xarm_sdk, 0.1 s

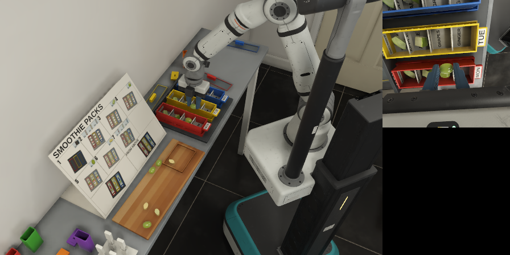R 346 338 945, -1 1 -100, -75 -66 0, 27. Base. Camera -616 748 2003, 61 -25 -75, -38 -92 0
arm.set_servo_cartesian([345.7, 338.0, 945.3, -180.0, 0.5, -49.0])
arm.set_gripper_position(209)
base.move(0.0, 0.0, 0.0)

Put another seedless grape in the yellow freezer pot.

arm.set_servo_cartesian([371.3, 318.8, 938.1, -179.8, 0.3, -49.7])
arm.set_gripper_position(202)
